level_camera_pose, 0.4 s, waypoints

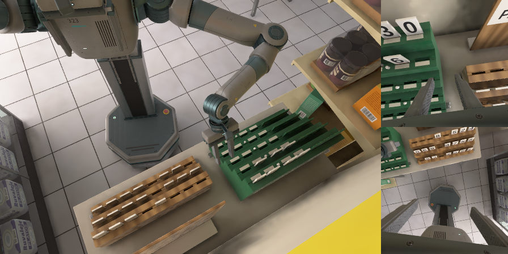R -253 507 477, 0 100 0, -99 0 -14, 128. L 150 929 308, 21 90 -38, -88 0 -48, 51. Base. Camera 1150, 1 90 43, 100 -1 0
R437627369500600500401500486128 L537732327521590462412500452051 B500500500

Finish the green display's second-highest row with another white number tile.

L507750323521590462412500452050
